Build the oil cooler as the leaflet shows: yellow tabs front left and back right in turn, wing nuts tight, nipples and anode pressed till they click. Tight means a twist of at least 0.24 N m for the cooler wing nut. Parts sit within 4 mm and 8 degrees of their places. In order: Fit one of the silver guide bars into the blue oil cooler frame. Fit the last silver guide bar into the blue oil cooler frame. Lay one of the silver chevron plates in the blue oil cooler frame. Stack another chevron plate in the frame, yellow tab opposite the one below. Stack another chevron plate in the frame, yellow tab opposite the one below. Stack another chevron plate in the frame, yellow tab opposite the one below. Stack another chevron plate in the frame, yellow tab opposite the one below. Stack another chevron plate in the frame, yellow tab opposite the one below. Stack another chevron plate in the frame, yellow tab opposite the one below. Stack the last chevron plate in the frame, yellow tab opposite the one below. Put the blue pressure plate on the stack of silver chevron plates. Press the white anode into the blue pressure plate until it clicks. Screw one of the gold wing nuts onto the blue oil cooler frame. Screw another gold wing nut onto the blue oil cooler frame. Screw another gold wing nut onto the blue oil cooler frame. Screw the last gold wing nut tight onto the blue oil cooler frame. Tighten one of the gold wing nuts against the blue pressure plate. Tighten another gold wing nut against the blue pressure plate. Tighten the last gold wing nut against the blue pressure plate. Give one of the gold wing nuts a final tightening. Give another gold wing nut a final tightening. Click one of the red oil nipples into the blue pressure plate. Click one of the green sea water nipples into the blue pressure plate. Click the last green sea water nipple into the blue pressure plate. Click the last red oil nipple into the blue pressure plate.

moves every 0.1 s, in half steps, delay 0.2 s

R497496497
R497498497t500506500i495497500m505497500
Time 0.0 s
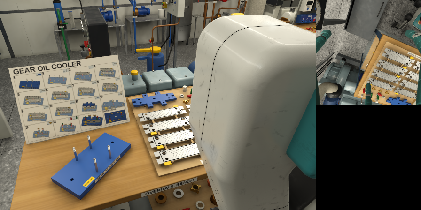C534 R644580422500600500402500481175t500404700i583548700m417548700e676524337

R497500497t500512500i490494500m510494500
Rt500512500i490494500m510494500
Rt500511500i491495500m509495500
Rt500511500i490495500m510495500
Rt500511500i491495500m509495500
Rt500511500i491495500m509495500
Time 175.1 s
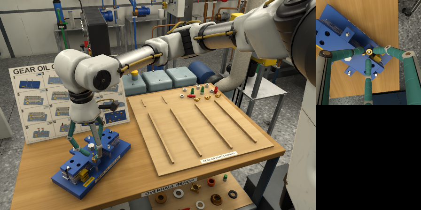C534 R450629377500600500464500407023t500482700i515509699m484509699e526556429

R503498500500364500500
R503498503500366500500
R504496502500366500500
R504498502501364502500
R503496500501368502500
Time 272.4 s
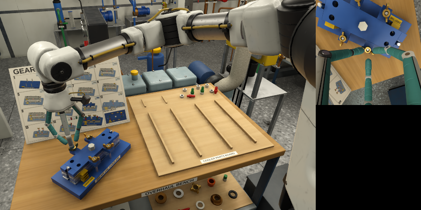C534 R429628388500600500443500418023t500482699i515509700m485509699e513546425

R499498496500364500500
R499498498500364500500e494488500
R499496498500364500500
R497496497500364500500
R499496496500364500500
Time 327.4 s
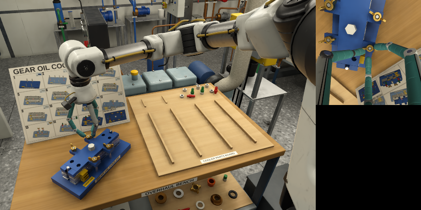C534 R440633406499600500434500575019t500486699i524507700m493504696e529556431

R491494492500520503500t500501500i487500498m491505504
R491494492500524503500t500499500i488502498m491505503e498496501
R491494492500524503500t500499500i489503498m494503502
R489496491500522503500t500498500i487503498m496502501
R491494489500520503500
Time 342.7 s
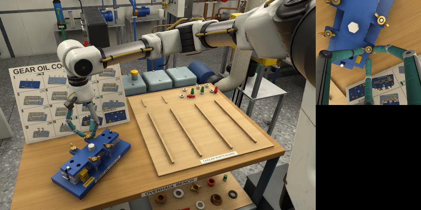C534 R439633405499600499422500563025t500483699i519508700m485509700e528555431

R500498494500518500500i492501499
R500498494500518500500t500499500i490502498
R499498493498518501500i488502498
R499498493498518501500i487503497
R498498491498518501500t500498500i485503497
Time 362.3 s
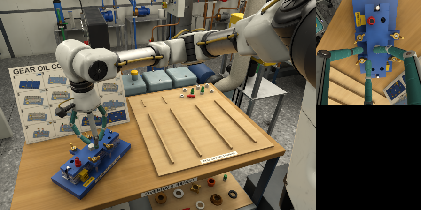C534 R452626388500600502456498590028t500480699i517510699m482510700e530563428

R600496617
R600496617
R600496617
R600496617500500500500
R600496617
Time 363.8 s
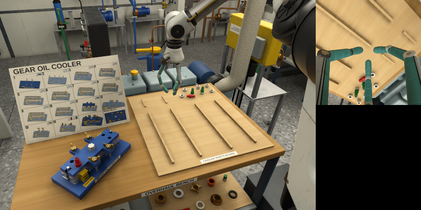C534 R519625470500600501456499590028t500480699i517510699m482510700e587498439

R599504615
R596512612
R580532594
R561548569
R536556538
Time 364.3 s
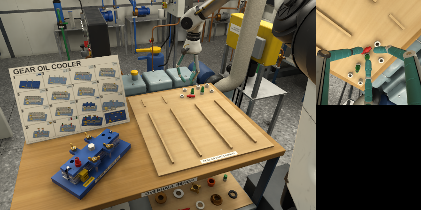C534 R539626494499600500456500590028t500480699i517510699m482510700e590497439

R516550515
R503530500502500499500
R502512496
hold
hold
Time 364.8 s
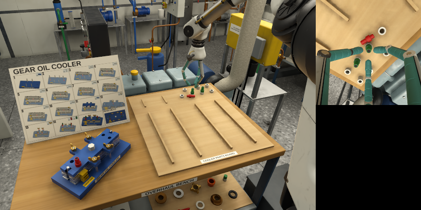C534 R547638504500600500456500590028t500480699i517510699m482510700e587506441

hold
R500496497
hold
R499496496
R499496496
R499496496
hold
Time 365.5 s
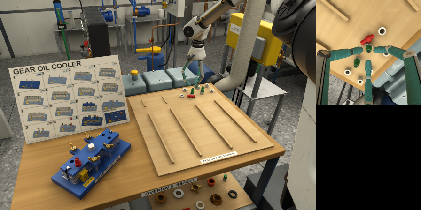C534 R547638503500600500456500590028t500480699i517510699m482510700e586506441

hold
R500512497
R502528499
R502540499
R502538499
R500524497500502500500
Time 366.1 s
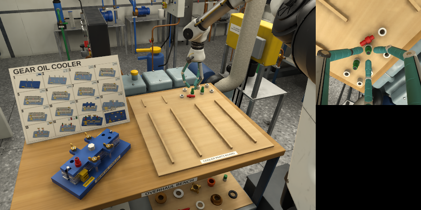C534 R546640504500600500456500590028t500480699i517510699m482510700e586507442

hold
hold
R502496496500500500500
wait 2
Rt500503500i498499500m503498500
Rt500505500i496498500m505497500
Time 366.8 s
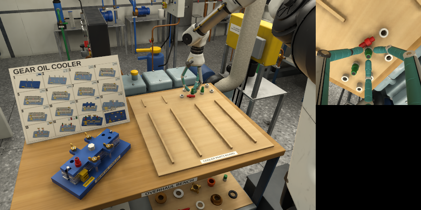C534 R546645504500600500456500590028t500480699i517510699m482510700e584511443

Rt500505500
Rt500505500i496498500m505497500
Rt500505500i496498500m505497500
Rt500505500i496498500m505497500
Rt500505500i496497500m505497500
Rt500501499i498499499m502499499
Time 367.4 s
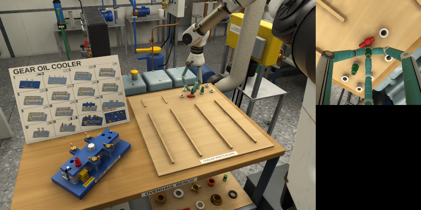C534 R546645504500600500456500590013t500487699i512507699m489506700e584511443

Rt500505498i493496497m507496497
Rt500508496i489494495m512493494
R500494497i490494496m511494495
R502478496
R502456496t500507498m510494496
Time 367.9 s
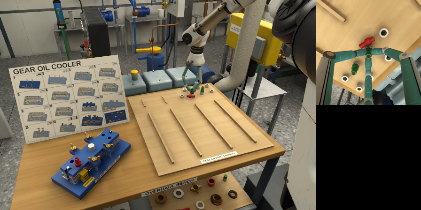C534 R546645504500600500456500590010t500489699i510506699m491505700e584511443

R499426493
R494402487
R476386470500502500500
R458384449500504500500
R433414421e518462484
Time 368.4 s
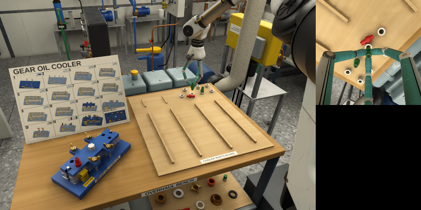C534 R546635503500600500456500590009t500490699i510506699m491505699e587504441

R414448400499504498500
R401480385497504500500
R397492383498504501500
R396498381498504501500
R397498380500504500500
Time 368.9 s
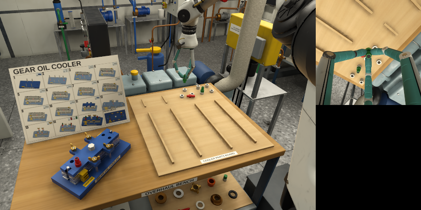C534 R533618489500600500459500591009t500490699i510506699m491505699e591493437

R396498381500504500500
R397498383500504500500
R398498382498506501500
R397498380
R397498380498504501500
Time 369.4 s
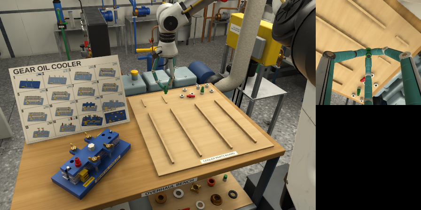C534 R510618463501600500461500592009t500490699i510506699m491505699e585499440

R397498380498504501500
R397498383500506500500
R398498382
R398498382501504502500e402644485
R398498382501504502500e390628472
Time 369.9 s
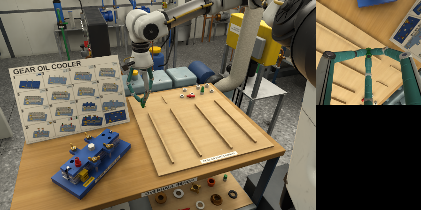C534 R484618434501600500465500594009t500490699i510506699m491505699e572523445

R396496381501504502500
R397496380500504500500
R398498382500504500500
R398498382500504500500
R400498383501504502500
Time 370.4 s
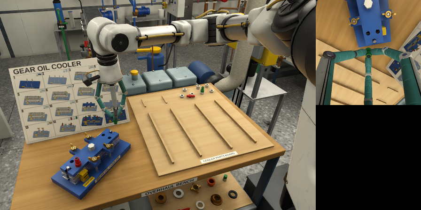C534 R460618408500600500468500595009t500490699i510506699m491505699e546553438

R401500385501504502500e384520432
R412508397e400506438
R427516415e421502447
R455528443
R479534470500502503500
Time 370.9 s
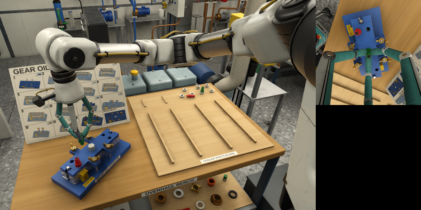C534 R438619382501600500471500596009t500490699i510506699m491505699e518563421

R495526491
hold
hold
hold
hold
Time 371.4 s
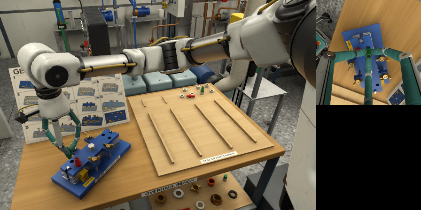C534 R431625375500600500472500596009t500490699i510506699m491505699e513565416

hold
hold
R505498496
hold
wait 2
R502498499t500508497i488493495m512493495
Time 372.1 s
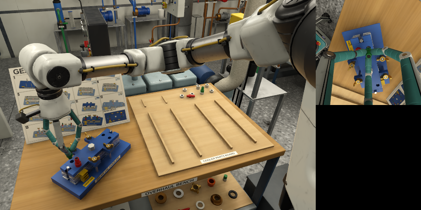C534 R432625375500600500472500596009t500490699i510506699m491505699e513565416

R504502499t500509497i487492494m513492494
R504506499t500510497
R504508499
R504510499
R502510499
R502510499
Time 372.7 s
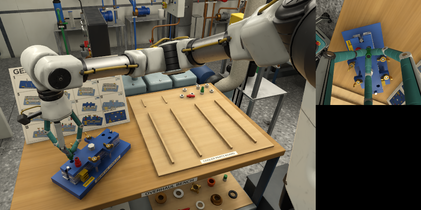C534 R432626375500600500472500596008t500490699i510506699m491505699e514566416

R502510499
R503508497
R503508497
R502506496
R502508496
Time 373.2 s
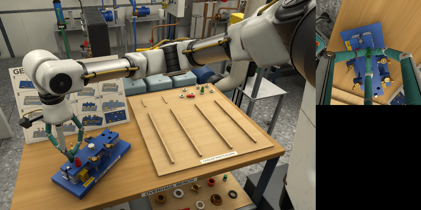C534 R432629376500600500472500596008t500490699i510506699m491505699e514567416

R503508497
R502508499
R502506499
Rt500508498i490493496m511494496
Rt500506498i492494497m509495497
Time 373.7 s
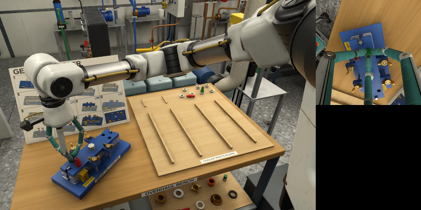C534 R432632376500600500472500596008t500490699i510506699m491505699e514568416

Rt500508497i490494496m511494496
Rt500509497i489493496m512493495
Rt500510497i487492495m514492495
R503502497
R503504497
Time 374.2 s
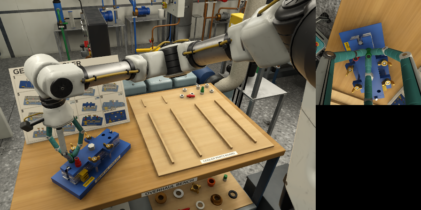C534 R432632376500600500472500596008t500490699i510506699m491505699e514568415

R503508497m513492494
R503512497
R503516497
R504520499
R503524500
R503528500
R503530497
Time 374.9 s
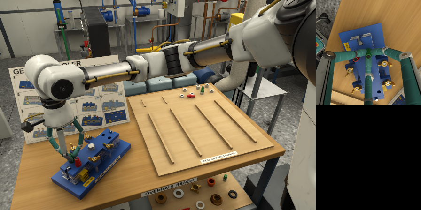C534 R432632375499600500472500596008t500490699i509506698m491505698e514568415

hold
hold
R504518499
R504508499
R504498499
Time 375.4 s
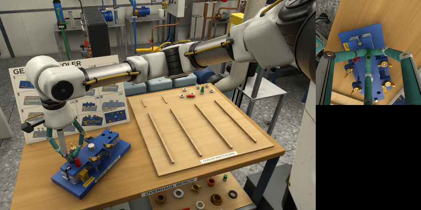C534 R432633376499600500472499596008t500490699i509505698m491505698e514569415

R504490499
R506488498
hold
Ri488494496m512494496
Rt500511496i486492494m513493495
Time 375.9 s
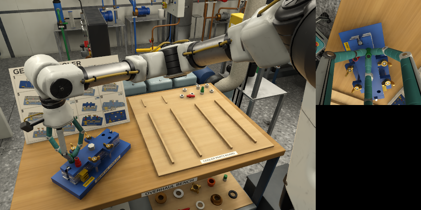C534 R432632376500600500472500596008t500489699i510505699m492505699e514568415

Rm513492495
Rt500508497i488493496m510493496
Rt500503499i496498499m504497499
R503490497t500499500i501500500m500501500
Rt500499500i501501500m499501500
R502488499t500498500i501501500m498501500
R502476499t500498500i501501500m498501500
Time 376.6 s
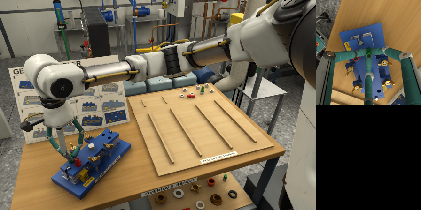C534 R432632376500600500472500596010t500489699i511506700m491505699e515568415

R504462502t500495500i504502500m495502500
R524464521t500493500i505503500m493503500
R552476547t500494500m494503500
R581490580e586472571
R600494598e608460581
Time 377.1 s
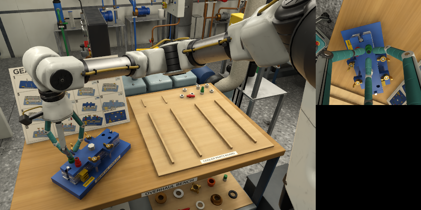C534 R432627376500600500472500596019t500484699i515509700m487508699e515566417

R608498607e621448583
R609498609
R609498609
R611496608
R611496608
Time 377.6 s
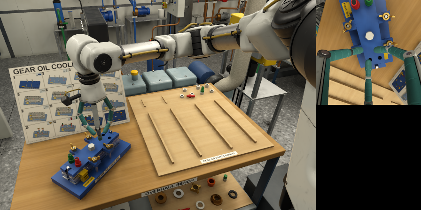C534 R451626396499600500472500596028t500480699i518510700m483510699e539557434

R611496608
R609496609
R609496609
R609496609
R609496609
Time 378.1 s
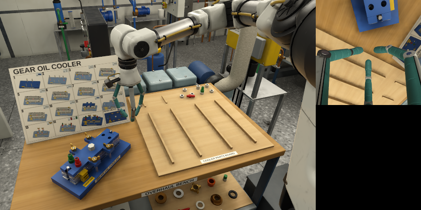C534 R478626423500600500472500596028t500480699i518510700m483510699e566534444

R611496610
R611496610e554410479
R611498610e545428479
R609498609
R611498610
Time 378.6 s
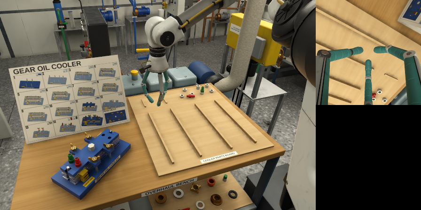C534 R500626446500600500472500596028t500480699i518510700m483510699e582505442

R611496610
R611496610
R611496608
R611498608
R609498609
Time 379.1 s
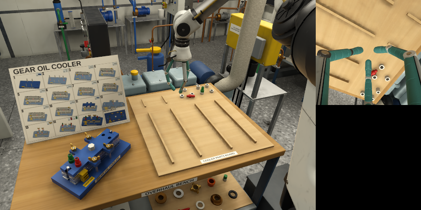C534 R527626474499600500472500596028t500480699i518510700m483510699e590494438

R608502607
R605510604
R589530586
R568548565
R539556538
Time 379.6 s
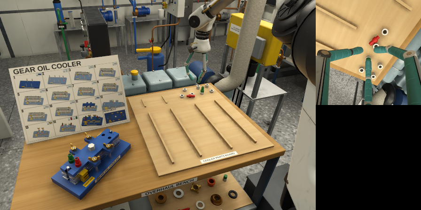C534 R551627499499600500472500596028t500480699i518510700m483510699e593496437

R517550517
R504532502
R502514496
R502500496502500499500
hold
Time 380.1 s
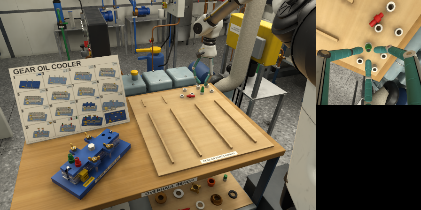C534 R560638508500600499472500596028t500480699i518510700m483510699e590506441

hold
hold
hold
R499496496
hold
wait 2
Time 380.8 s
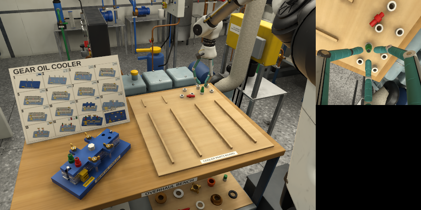C534 R561638508500600500472500596028t500480699i518510700m483510699e589506441

R499512496
R499528496
R498540494
R499538496
R500524497
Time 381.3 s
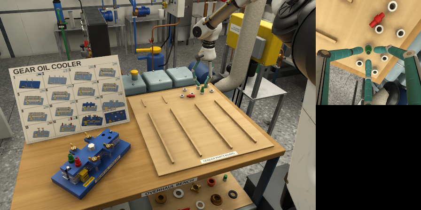C534 R560640508500600500472500596028t500480699i518510700m483510699e589507441

hold
R502498496
hold
hold
Rt500502500i497498500m502499500
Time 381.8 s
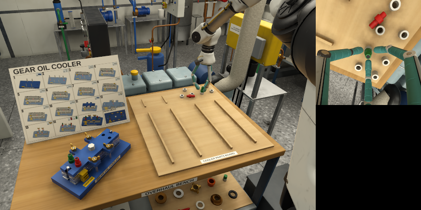C534 R560646508500600500472500596028t500480699i518510700m483510699e586511442

Rt500505500i495497500m504498500
Rm504498500
Rt500505500i495497500m504498500
Rt500505500i495497500m504497500
Rt500505500i495497500m504497500
Rt500505500i495497500m504497500
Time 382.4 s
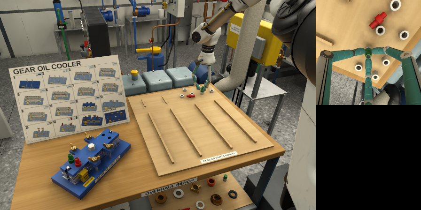C534 R560646508500600500472500596017t500485699i513507700m487508699e587511442

Rt500502499i496498498m503499499
Rt500506498i491495496m508496497
Rt500508497i489493495m511494495
R500494497t500508497
R500478497
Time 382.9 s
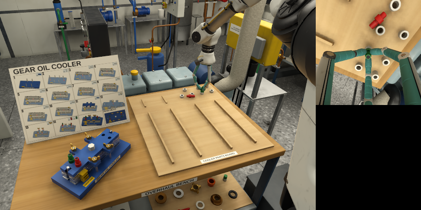C534 R560646508500600500472500596010t500489699i509505700m489506700e587511442

R500454497500498500500i489495496
R499424493500488500500
R492400485500474500500
R474384467500460500500
R451384447500450500500
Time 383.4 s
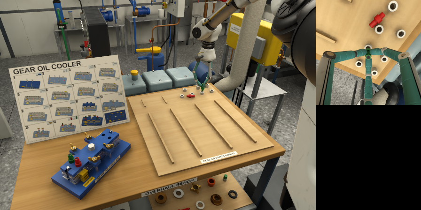C534 R560639508500600500470500595009t500490699i509505700m490506699e589507441

R426414422500442500500
R406450402500438500500
R394482388500434500500
R390494387498432501500
R388498385498430501500
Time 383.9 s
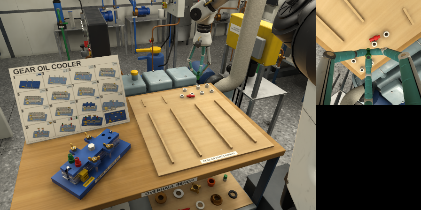C534 R548619496500600501436500577009t500490699i509505700m490506699e596492435

R388498385498430501500
R388498385500428500500e475536520
R388498385500426500500e470548524
R388498385498424501500
R390498384498426501500
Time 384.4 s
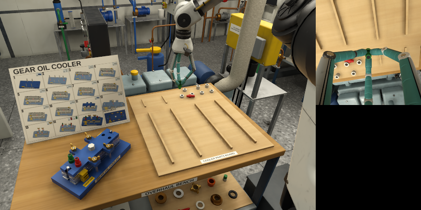C534 R523618471500600501406500533009t500490699i509505700m490506699e593493437

R391498385498426501500
R391498385498428501500
R390498387498428501500
R388498385500430500500
R390498384500432500500
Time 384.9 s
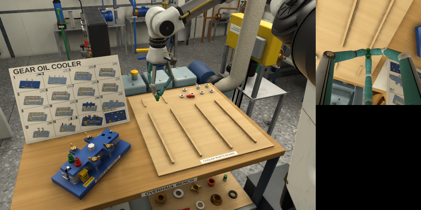C534 R498618445500600500403500475009t500490699i509505700m490506699e583508442

R390498384501434502500
R392498387500438503500t500506498m510493496
R394500388500444503500e383610473
R406508399500452500500e387590466
R422516414500460500500
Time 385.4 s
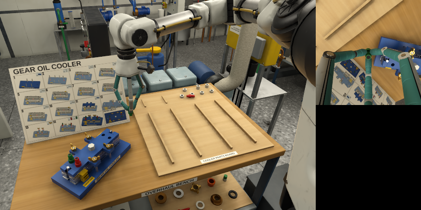C534 R473618420499600500429499430009t500490699i509505700m490506699e562536444

R450528443501474502500
R476534470501486502500
R495528488501494502500
hold
R502502499
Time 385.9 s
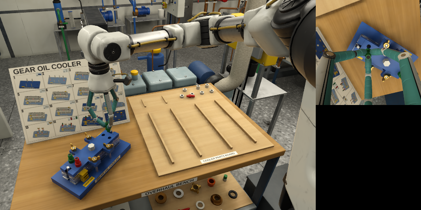C534 R457623404500600500451499413009t500489699i509505700m490506699e543552437

hold
hold
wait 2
R504498499
hold
hold
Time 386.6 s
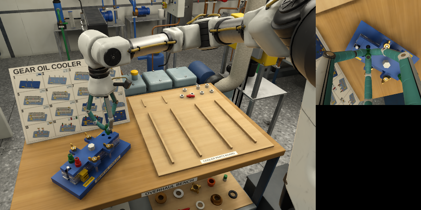C534 R456625403499600500452499412009t500489699i509505700m490506699e543553437

R502496499
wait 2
R503500497t500509497i487493494m513492494
R503504497i486492494m514492494
R503508497497500500500
R503510497
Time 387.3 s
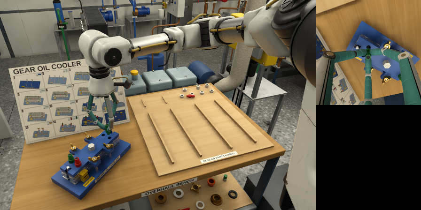C534 R457625404499600500452499412009t500489699i509505699m490506699e543553437

R503510497
R503510497
R503510497
R502510496
R502508496
